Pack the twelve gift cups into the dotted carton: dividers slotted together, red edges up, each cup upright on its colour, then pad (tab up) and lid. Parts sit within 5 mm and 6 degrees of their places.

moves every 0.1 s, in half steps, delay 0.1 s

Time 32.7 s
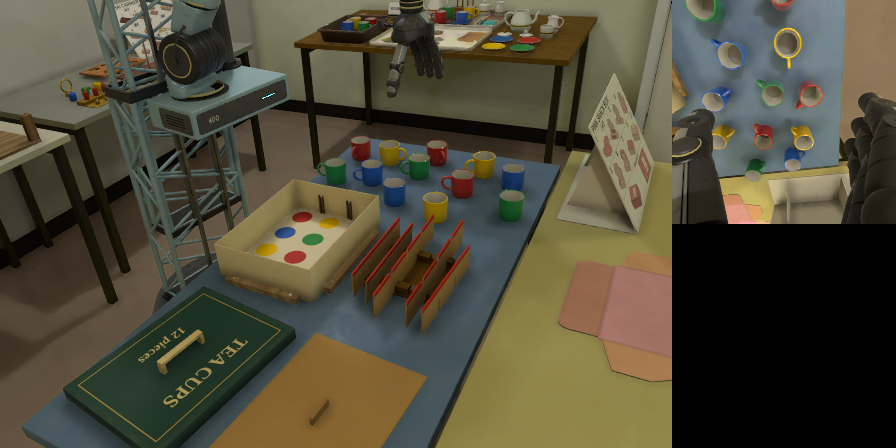C532 R543626630500600500564499577152t500408676i530590678m500590678r470590678e450488620

hold
B495500494
B484500481
R498498499 B472501468
B469501463
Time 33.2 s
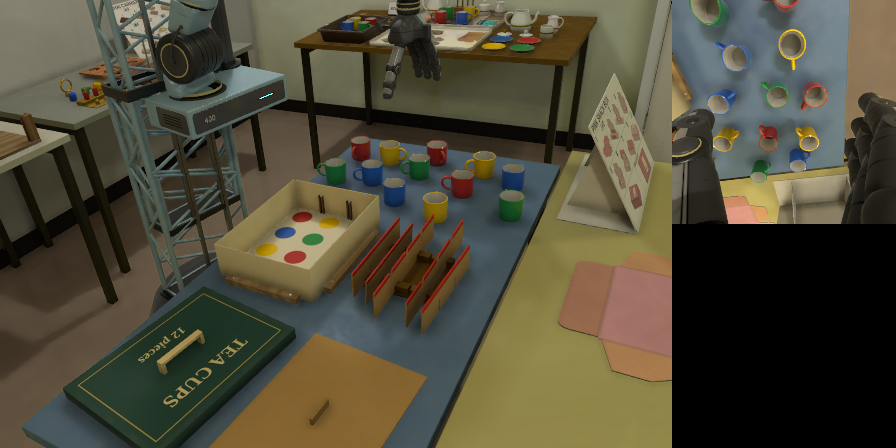C532 R537626626500600500568500574152t500408676i530590678m500590678r470590678e443489621

B477501472
B490500488
hold
hold
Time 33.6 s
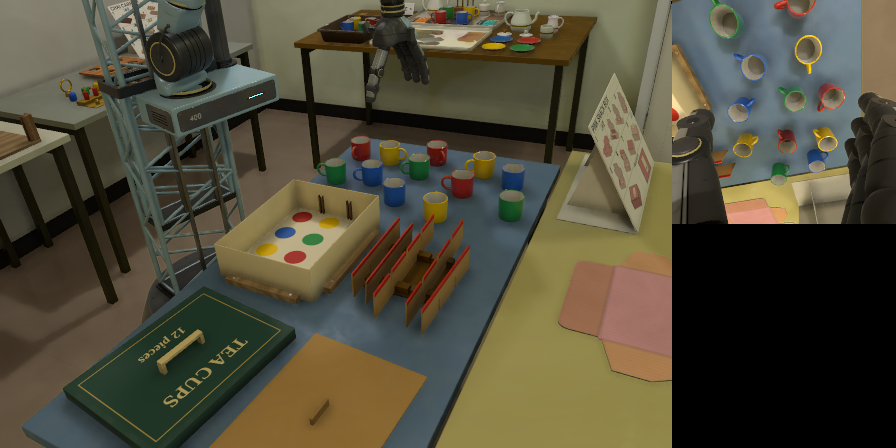C532 R532626622501600501571499570152t500408676i530590678m500590678r470590678e437488622

hold
hold
R500500500
hold
hold
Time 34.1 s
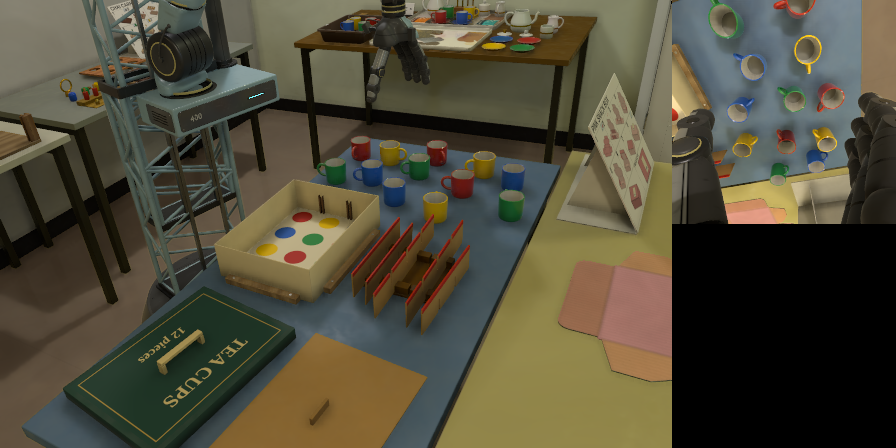C532 R532626623500600500571499570152t500408676i530590678m500590678r470590678e437488622

R502508469500508500500t500502500i500498500m500498500r500498500
R505516436501518498500t500506500i500494500m500494500r500494500
R506524411503526499500t500509500i500491500m500491500r500491500
R506526403503528499500t500510500i500490500m500490500r500490500
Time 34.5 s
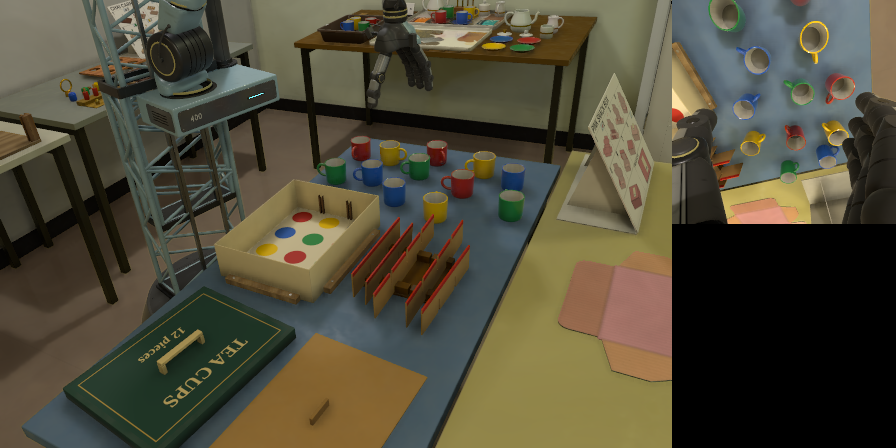C532 R533629611501600501579498561147t500414677i530584679m500584679r470584679e439490618

R507528396501530498500t500510499i500490499m500490499r500490499
R507526394499530497500t500508499i500490499m500490499r500490499
R507526396499530497500t500507500i500490500m500490500r500490500
R508526397499530496500t500506500i500490500m500490500r500490500
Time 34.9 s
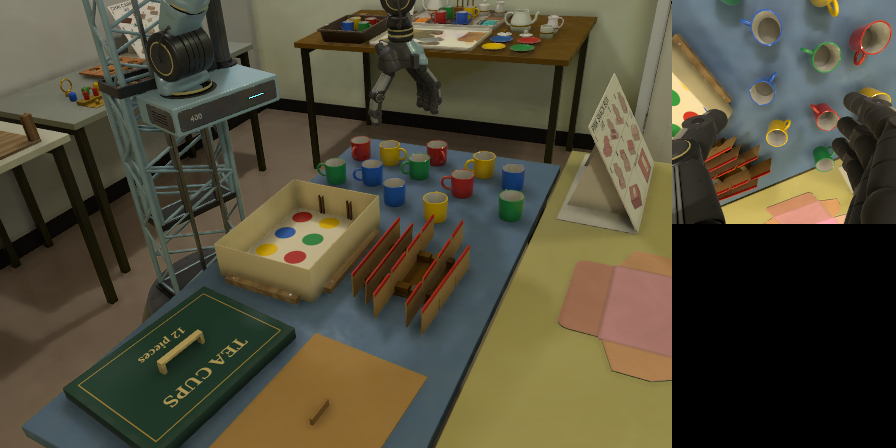C532 R534635589502600501591497542123t500424676i530571678m500571678r470571678e443495609

R508530397501530496500t500507500i500489500m500489500r500489500
R507528396501530498500t500508499i500489500m500489500r500489500
R508526397499528497500t500508499i500489500m500489500r500489500
R508526397499528497500t500508499i500489500m500489500r500489500
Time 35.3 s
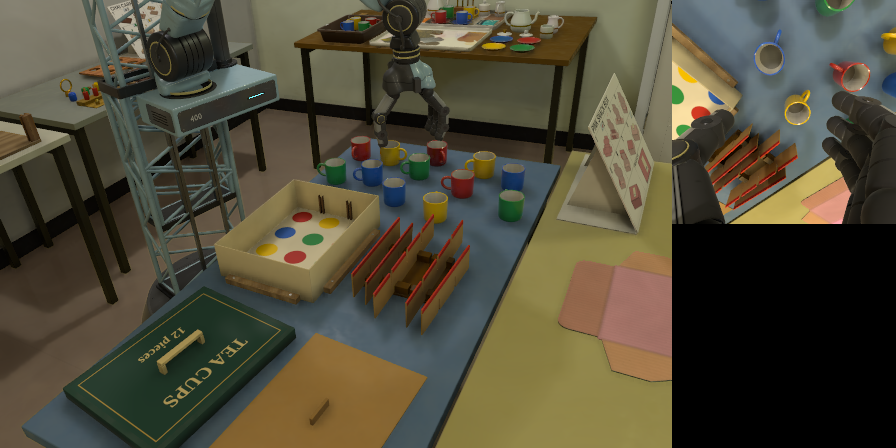C532 R536641566504600502598496521101t500433676i530557678m500557678r470557678e447502599

R507528396499530497500t500509500i500489500m500489500r500489500
R507528394499530497500t500510500i500489500m500489500r500489500
R508526397498530495500t500511500i500488500m500488500r500488500
R508526397498530495500t500510500i500488500m500488500r500488500
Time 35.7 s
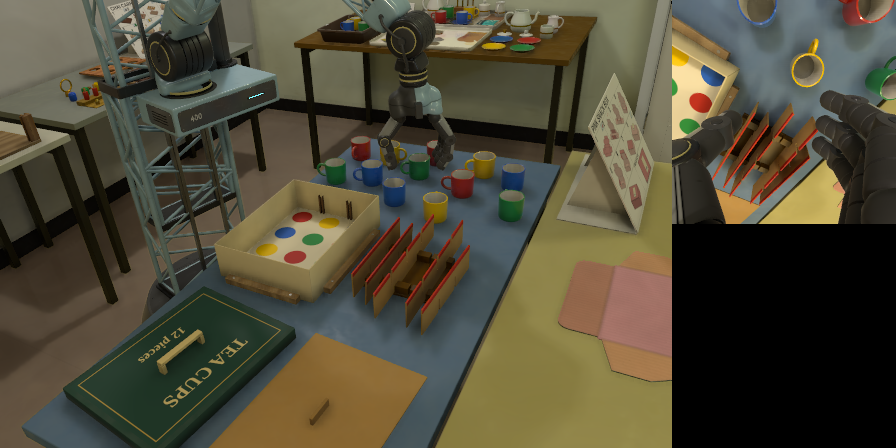C532 R538647543506600500600494498078t500443676i530544678m500544678r470544678e451510589

R508528399499530497500t500510500i500488500m500488500r500488500
R508528397499530497500t500511500i500488500m500488500r500488500
R508528397497530497500t500511500i500488500m500488500r500488500
R508528399497528497500t500512500i500489500m500489500r500489500
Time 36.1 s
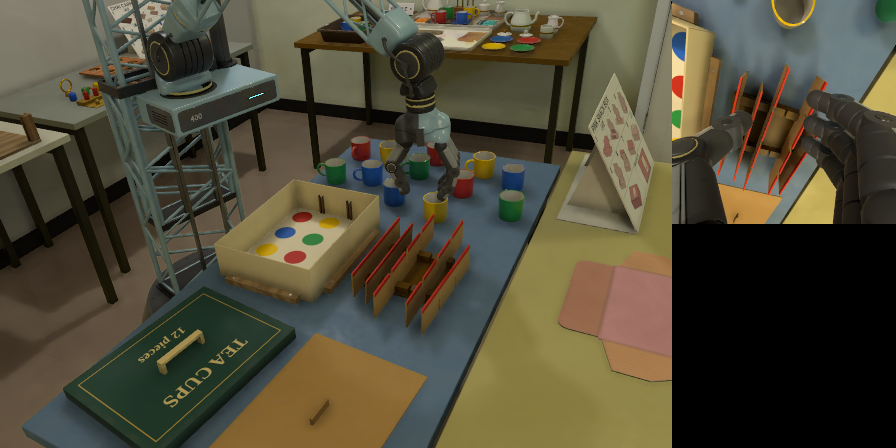C532 R540653521507600499597492476051t500455676i530529678m500529678r470529678e456521579

R508530399497528497500t500512500i500489500m500489500r500489500
R507534401497530497500t500512500i500495500m500495500r500495500
R507542420499526497500t500512500i500495500m500495500r500495500
R506544441499520497500t500512500i500496500m500496500r500496500
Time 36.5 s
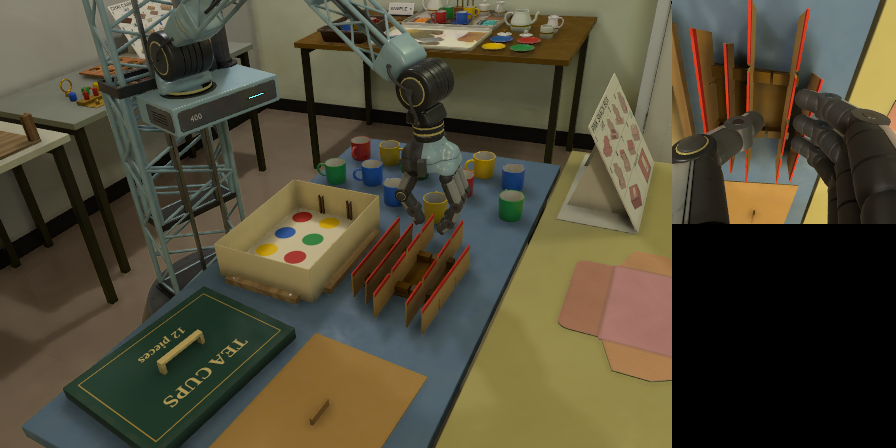C532 R542661500508600497589491456029t500468676i530520678m500520678r470520678e461535570

R504528470497512497500t500512500i500497500m500497500r500497500
R501508492t500502499i500498499m500498499r500498499
Rt500508497i500494498m500494498r500494498
Rt500502500i500499500m500499500r500499500
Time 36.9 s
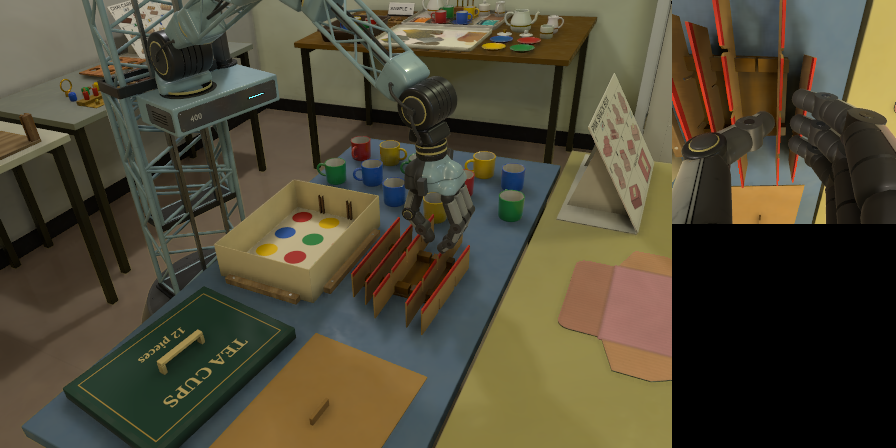C532 R542664496509599495587490451016t500477675i530516677m500516677r470516677e462539568

Rt500503501i500501501m500501501r500501501
R500502500t500499501
R502516501t500505498i500498499m500498499r500498499
R503532503t500501500i500501500m500501500r500501500
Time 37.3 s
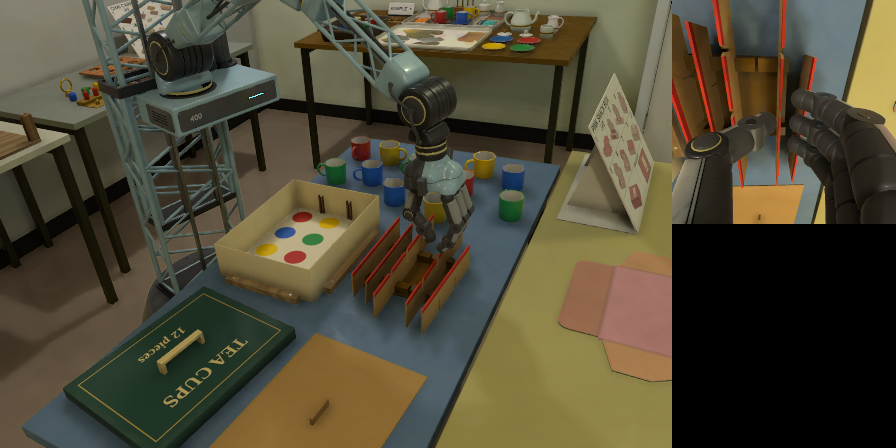C532 R542666496509599495587489451013t500480675i530516678m500516678r470516678e462539568

R503540503t500501501
R501542503499500502500
R500536500
R500524500500500500500t500501500i500499500m500499500r500499500
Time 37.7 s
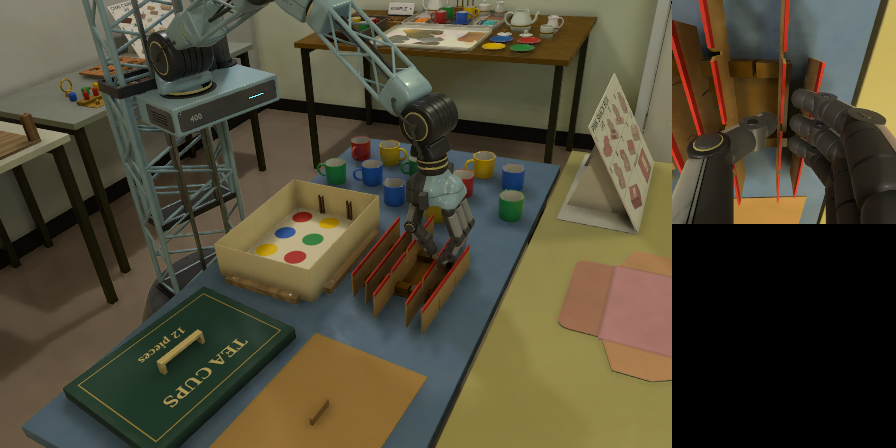C532 R543674497508600495587490451013t500481676i530517678m500517678r470517678e464544567

R500512500t500504500i500496500m500496500r500496500
R500506500t500505500
Rt500505500i500495500m500495500r500495500
Rt500505500i500495500m500495500r500495500
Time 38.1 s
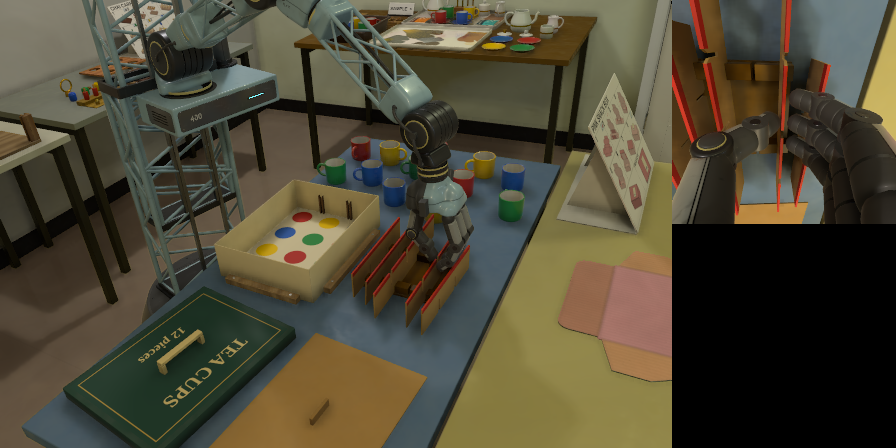C532 R543676497508600495587490451005t500485676i530513678m500513678r470513678e465545567

Rt500505500i500495500m500495500r500495500
R500500500t500502500i500495500m500495500r500495500
Rt500506497i500498499m500498499r500498499
Rt500512494i500496497m500495497r500495497
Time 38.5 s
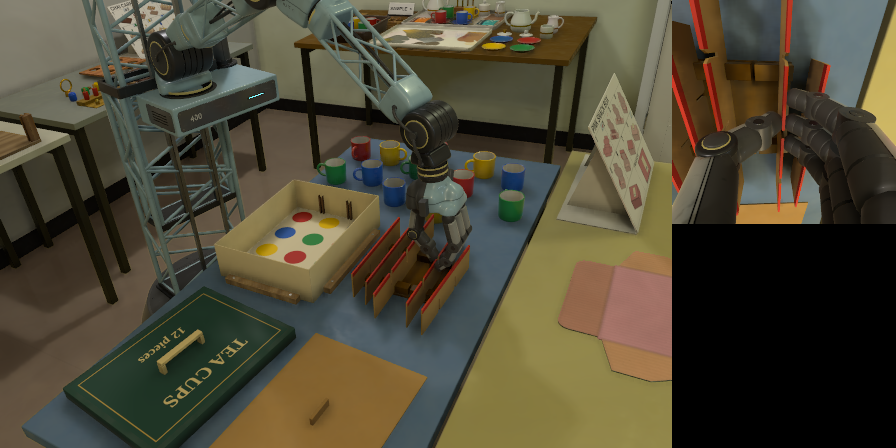C532 R543676497509600495587490451000t500486676i530509678m500509678r470509679e465545567

R500498500t500518491i500493496m500493496r500493496
R500478500t500516492
R500454500i500492497m500492497r500492497
R500426500t500516493
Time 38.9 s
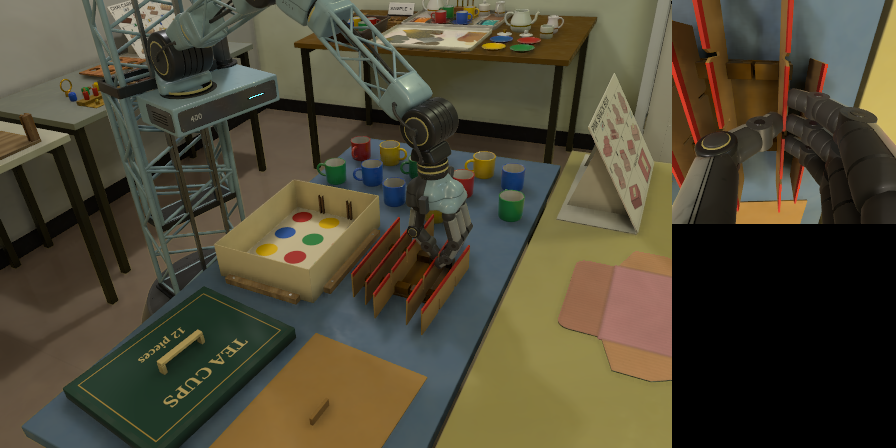C532 R543671496509599495587490451000t500488675i530509677m500509678r470509678e464543567

R495410502
R476408513
R453420526
R430448537
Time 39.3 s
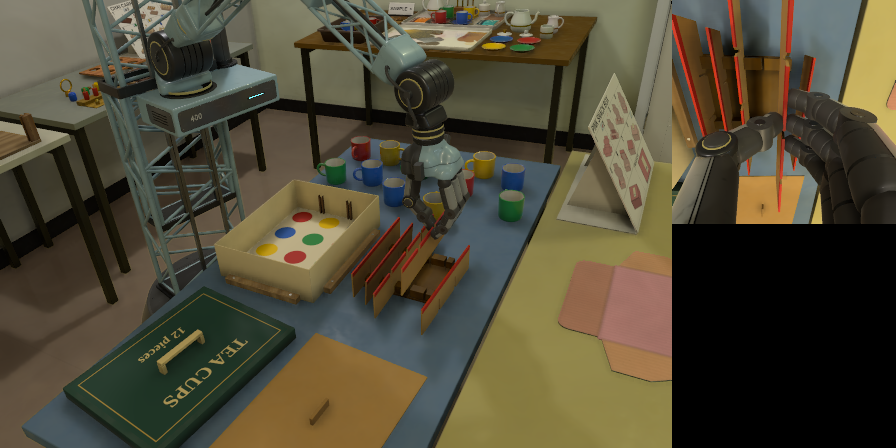C532 R538653499509599494587490452000t500489675i530509677m500509678r470510678e457529573

R414476546
R404494549
R404498551
R404498551
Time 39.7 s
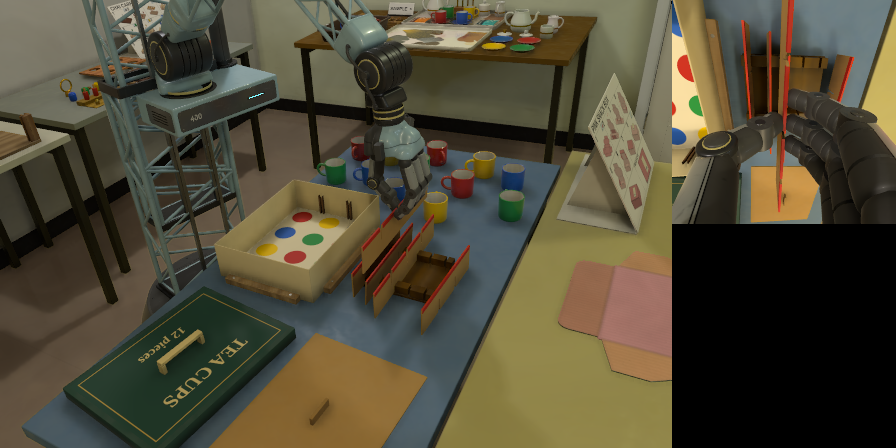C532 R518650510509599494587489452000t500489675i530509678m500509678r470510678e445513580

R404498551
R406500552
R406500552
R406500552
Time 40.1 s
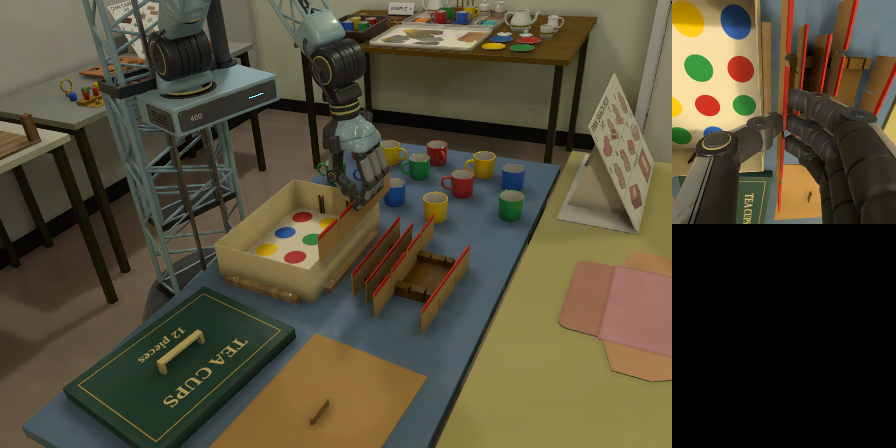C532 R498650521509599494587489452000t500489675i530509678m500509678r470510678e434501586

R406502550
R417508543502498501500
R435512534
R464510519
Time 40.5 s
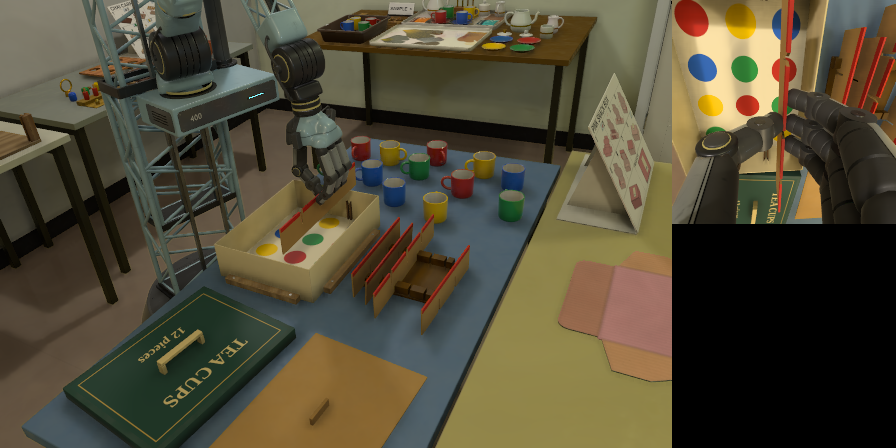C532 R480651530509599494587489452000t500489675i530509678m500509678r470510678e424495591

hold
R500500500
hold
R500500500
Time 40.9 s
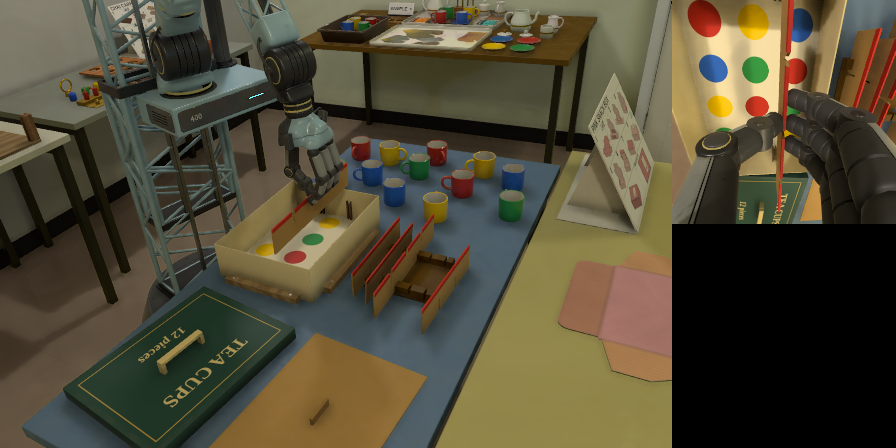C532 R478652531509599495587490452000t500489675i530509678m500509678r470510678e423494591

R501508504496500501500
R499514508491500501500
R501516509491500501500
R501518504495500502500
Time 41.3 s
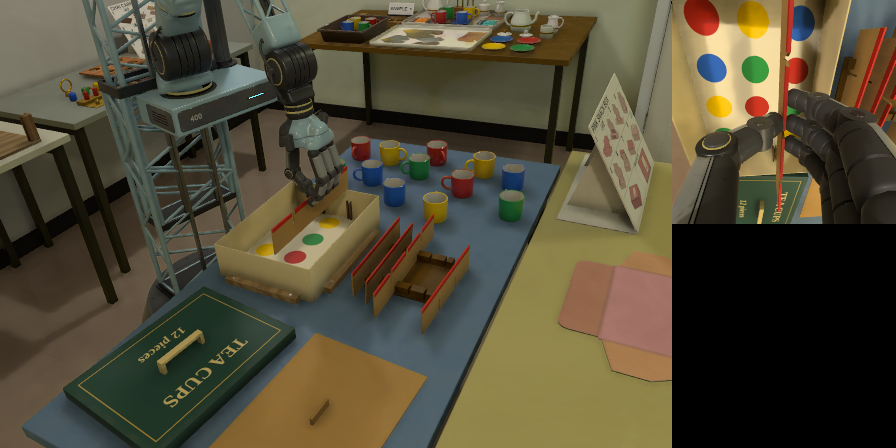C532 R479654532508599490587488453000t500489675i530509678m500509678r470510678e426494593

R501516503
R504510506500500500500
R501508504503500497500
R498512499506500496500
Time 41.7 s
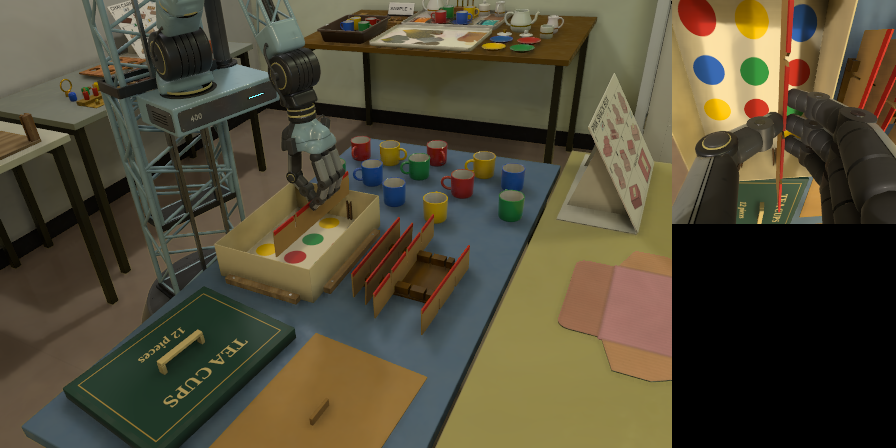C532 R479657533508599490587488453000t500489675i530509678m500509678r470510678e427495592

R498518495506500496500
R498524495
R499530497503500499500
R499536497
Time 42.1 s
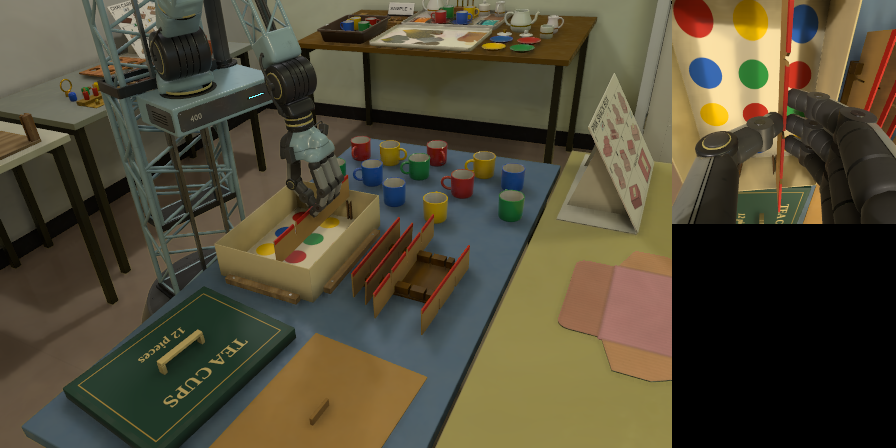C532 R479662532510599494587488452000t500489675i530509678m500510678r470510678e427498586

R498538499
R497540501
R500534500
R500530500
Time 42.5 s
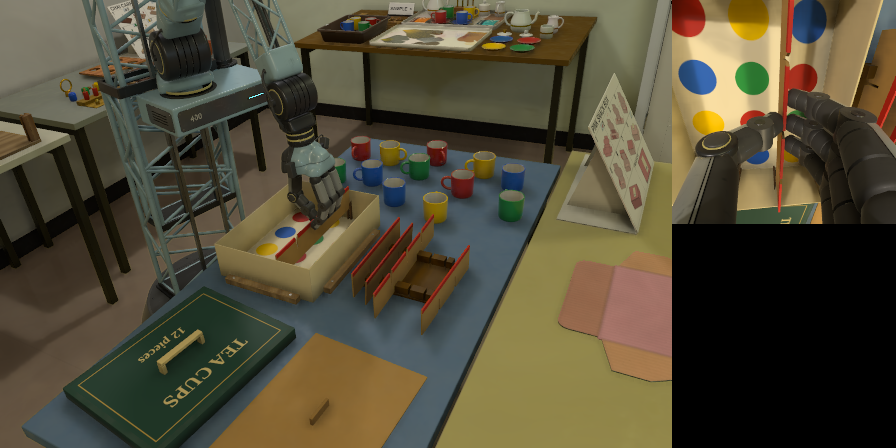C532 R478670532510599494587488452000t500489675i530509678m500510678r470510678e430503581

R500526500
R500528500
R500524500
R500516500
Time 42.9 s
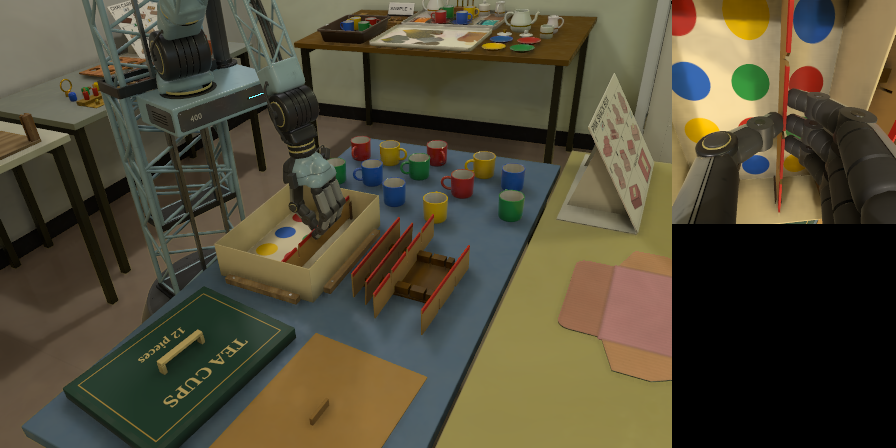C532 R478676532510599494587488452000t500489675i530509678m500509678r470510678e433506578

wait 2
Rt500511495i500494498m500493497r500493497
Rt500504498i500498499m500498499r500498499
R500500500t500499500i500501500m500501500r500501500
R500498500
Rt500499500i500501500m500501500r500501500
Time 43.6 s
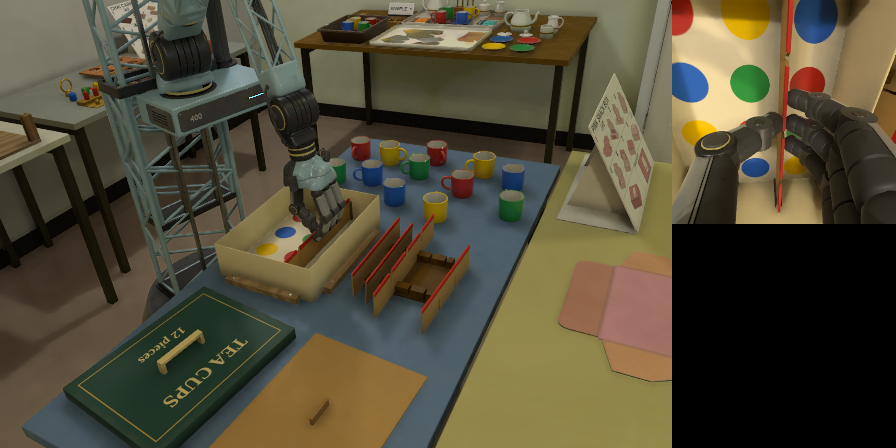C532 R478676532510599494587488452001t500487676i530511678m500511678r470511678e433507578

R500496500i500501500m500501500r500501500
R500484500t500497500i500503500m500503500r500503500
R500468500t500493500i500506500m500506500r500506500
R508442496t500493500i500507500m500507500r500507500
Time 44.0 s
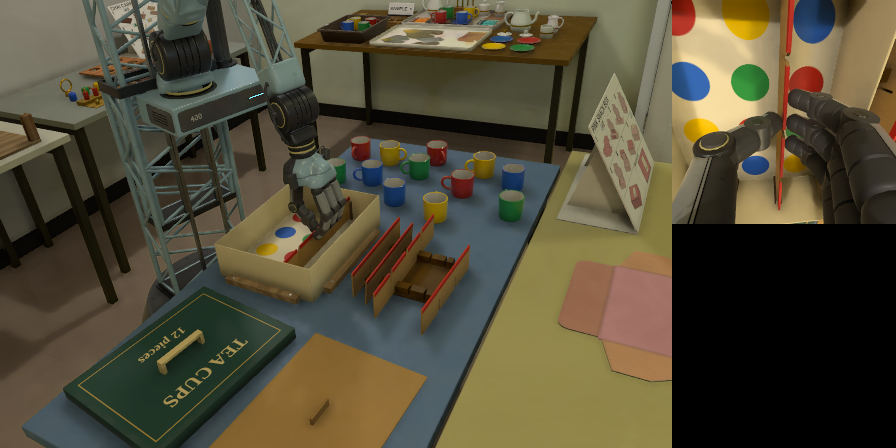C532 R478673532510599494587488452007t500484676i530514678m500514678r470514678e431504580

R524424487i500505500m500505500r500505500
R552434472501500503500
R577460457
R592484448
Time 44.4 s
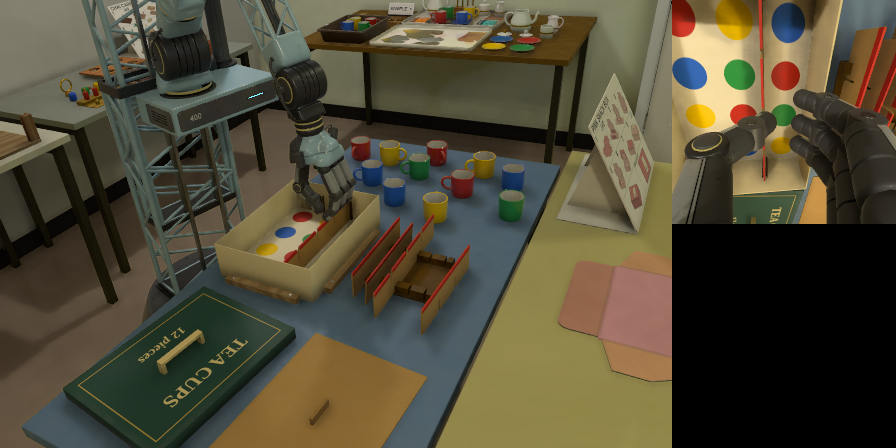C532 R489660526509599494587489452016t500479676i530519678m500519678r470519678e432502585

R595496446
R595500446500500500500
R595502446
R595504446500500500500
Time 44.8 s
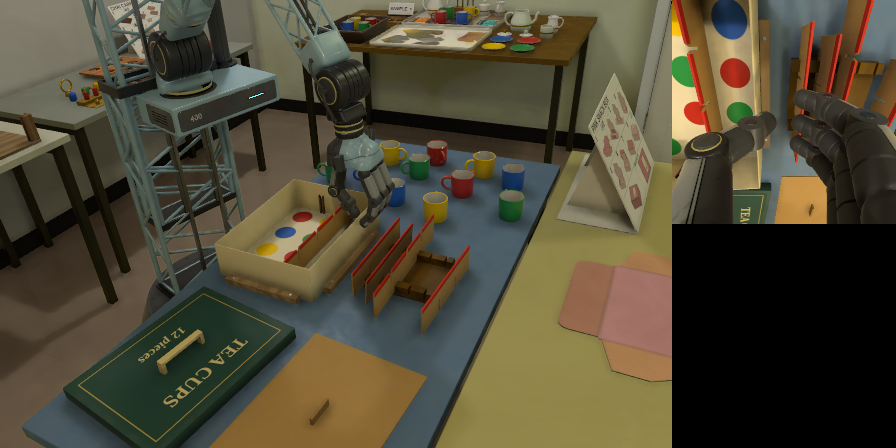C532 R509660515508600495587490452016t500479676i530519678m500519678r470519678e443512579

R592510448
R577524455
R558532467
R529522483
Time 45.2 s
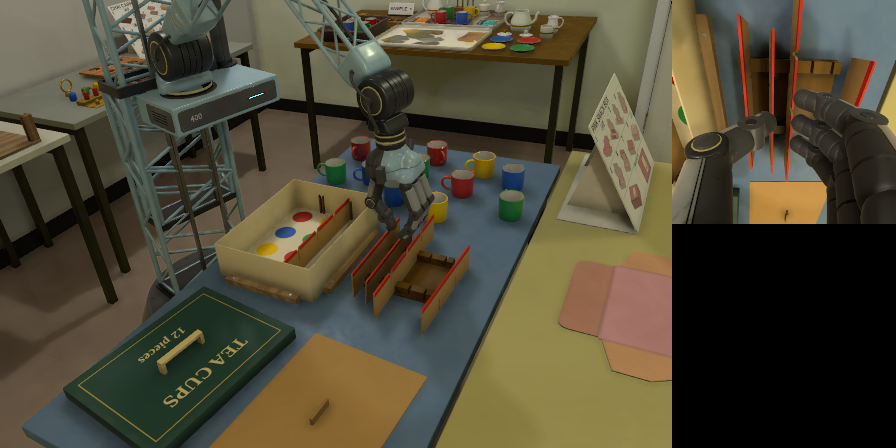C532 R526664505508600496587491452017t500479676i530519678m500519678r470519678e453525573

R508508494
hold
R499500502500502500500
hold
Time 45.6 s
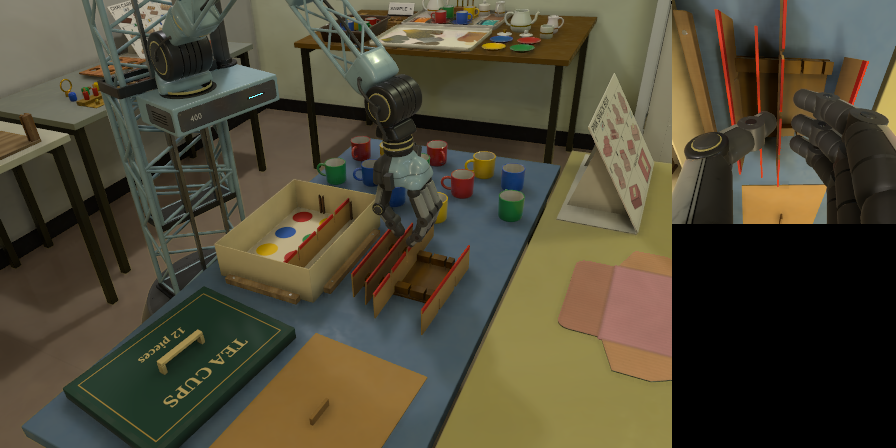C532 R527665505508600495587491451017t500479676i530519678m500519678r470519678e454527572

R500500500500500500500
R498502499t500502500i500499500m500498500r500498500
R502522501m500499500r500499500
R504544501t500506498i500497499m500497499r500497499
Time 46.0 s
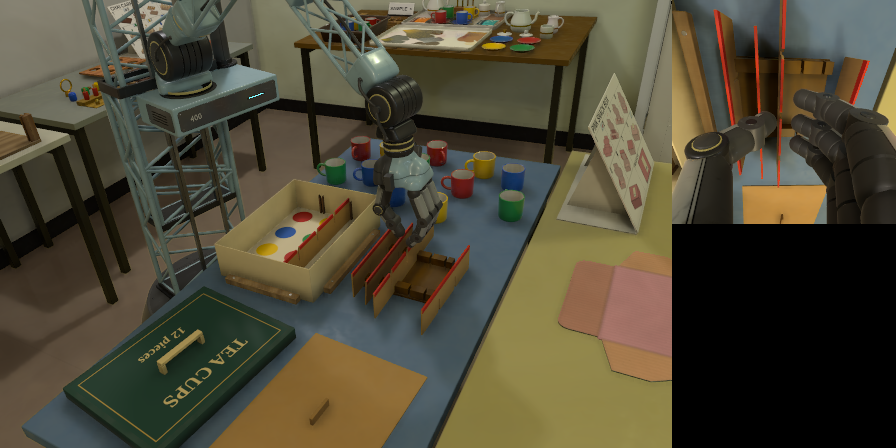C532 R527667505508600495587490451014t500480676i530518678m500518678r470518678e455528572

R504548501499498497500t500502500i500498500m500498500r500498500
R500536500t500503499m500498500r500498500
R497520501t500499501i500500501m500500501r500500501
R500510500t500503500i500497500m500497500r500497500
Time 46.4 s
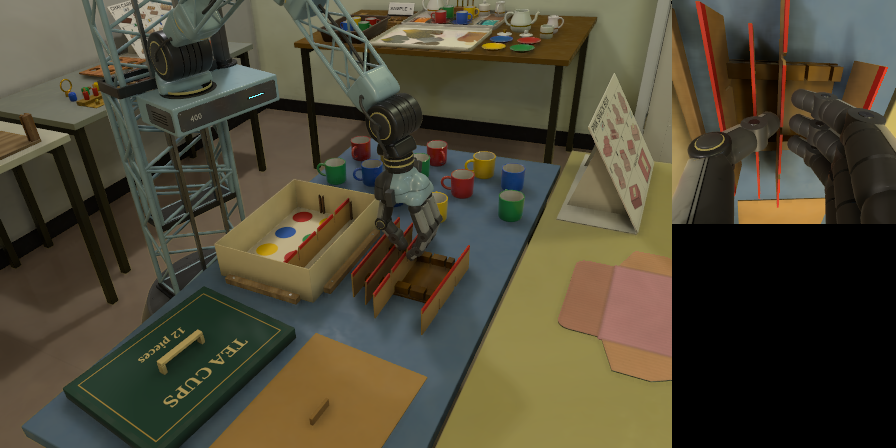C532 R528675505509599495587489452010t500483675i530517678m500516678r470516678e456532569

Rt500503501i500495500m500495500r500495500
R500500500t500504501i500495500m500495500r500495500
Rt500504500i500495500m500495500r500495500
Rt500505500i500495500m500495500r500495500
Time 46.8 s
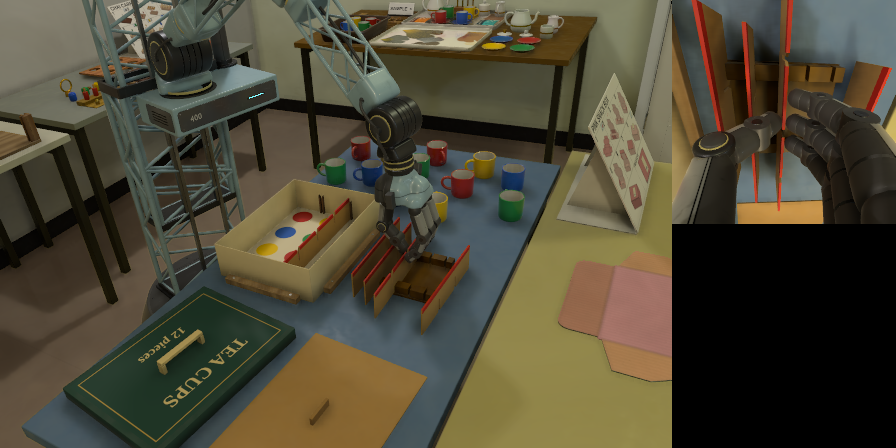C532 R528676505509599495587489452002t500486676i530511678m500511678r470511678e457532569

Rt500502500i500499500m500499500r500499500
Rt500508496i500497498m500497498r500497498
R500496500t500514493i500494497m500494497r500494497
R500478500t500517491i500492496m500492496r500491496
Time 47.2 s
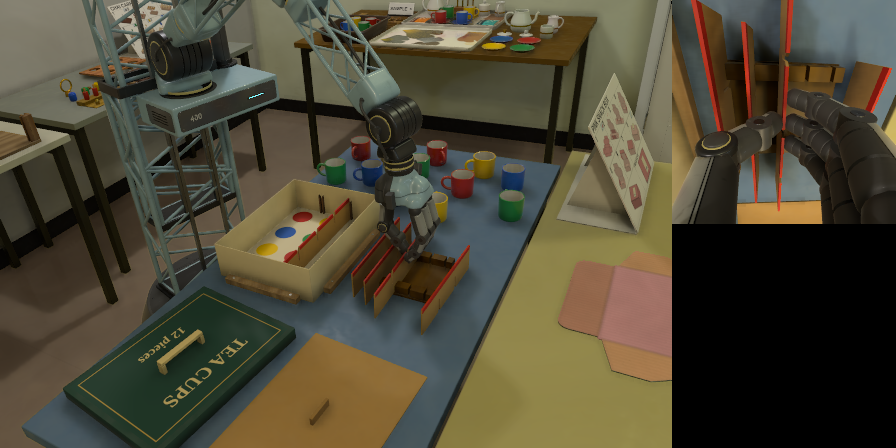C532 R528675505509599495587489452000t500488676i530510678m500510678r470510678e457532569

R500454500
R499424502i500492497m500491497
R495406502t500515493
R472406514
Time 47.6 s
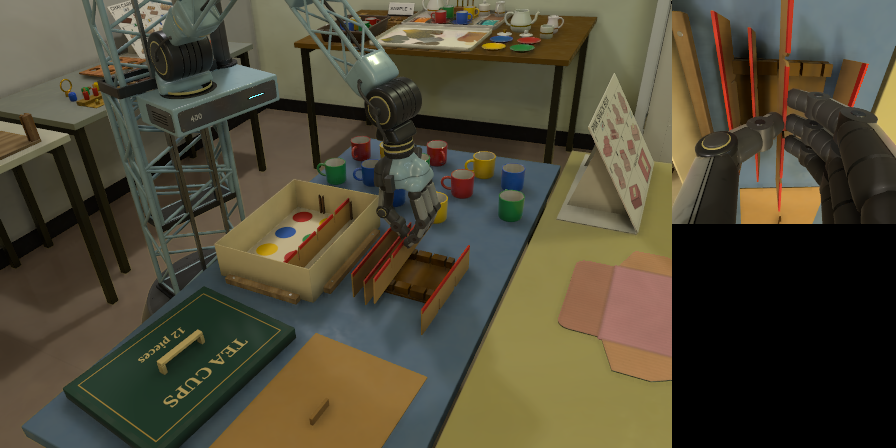C532 R528661505510599495587489452000t500489675i530510677m500510678r470510678e453524573

R448424528
R424452541
R409478549
R401494552
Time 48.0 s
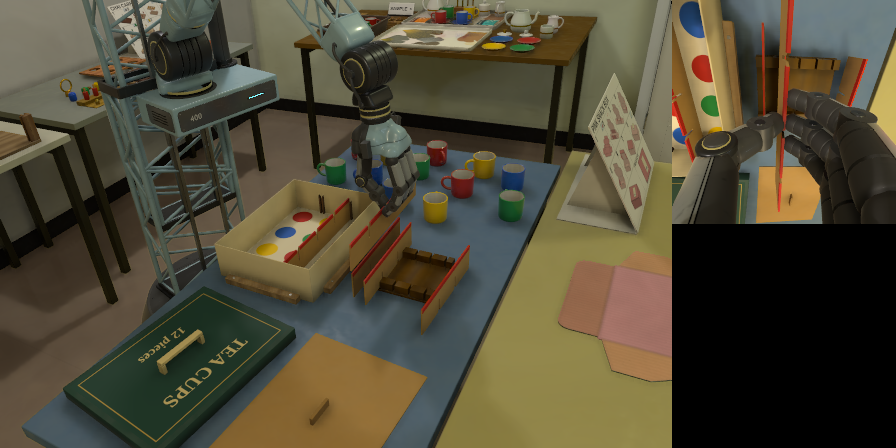C532 R513649513510599494587489452000t500489675i530510678m500509678r470510678e441509581

R401500554
R401502554
R401502552
R401500552
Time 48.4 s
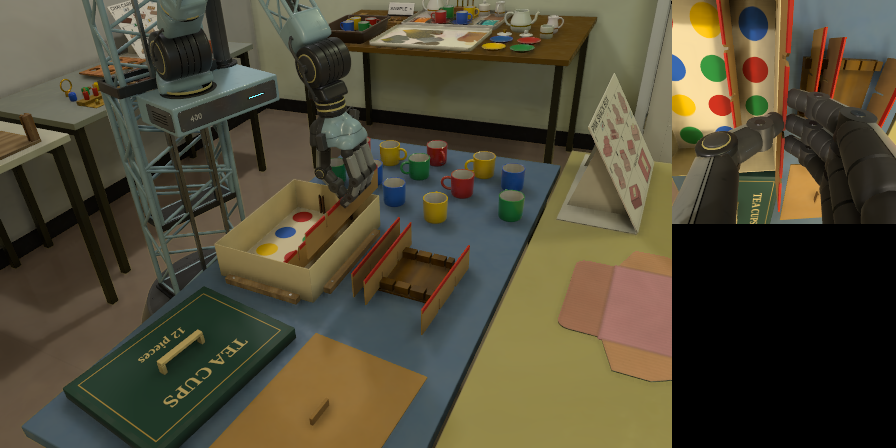C532 R491649525510599494587488452000t500489675i530510678m500509678r470510678e429498589

R401500552
R403500553
R404502551
R416508547
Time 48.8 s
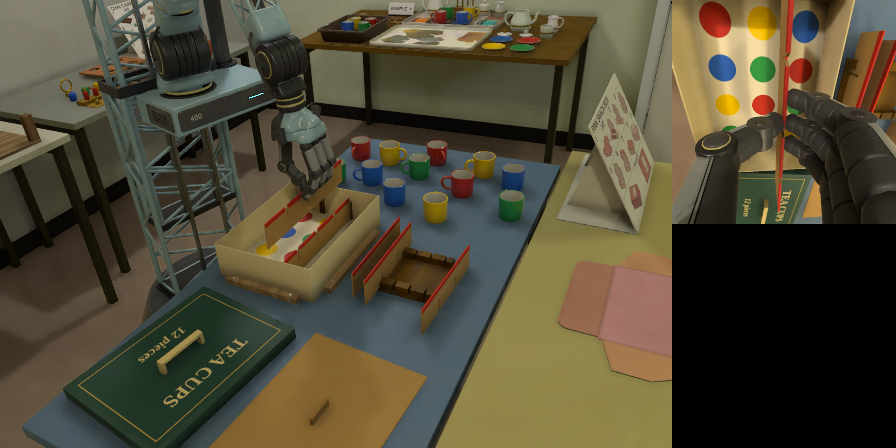C532 R470650536510599494587489452000t500489675i530510678m500509678r470510678e417490596

R432514538
R463510521
R487504506
hold
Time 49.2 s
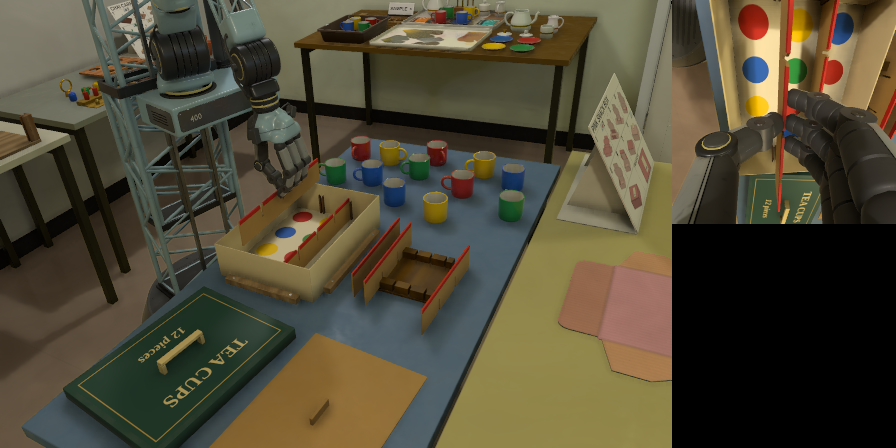C532 R460652541510599494587489452000t500489675i530510678m500509678r470510678e413488598

R503500499501500503500
hold
hold
R498504506494500498500
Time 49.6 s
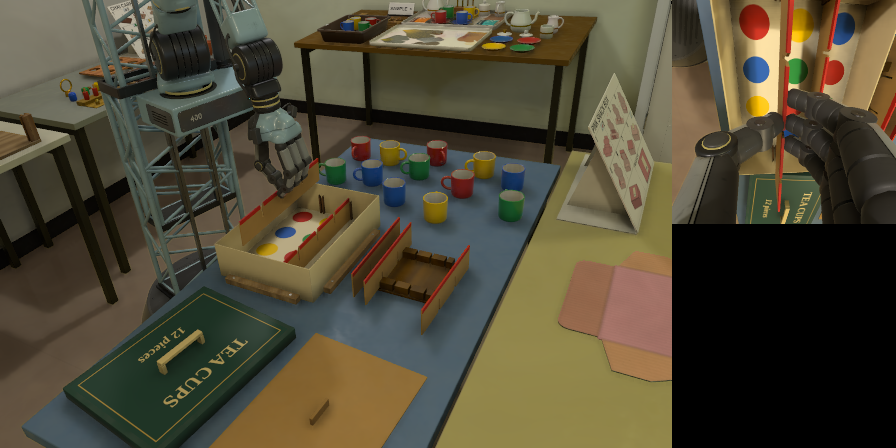C532 R461652541509599495587490452000t500489675i530510678m500509678r470510678e414488598

R499510510491500497500
R501514509492500497500
R501518504496500501500
R501516503
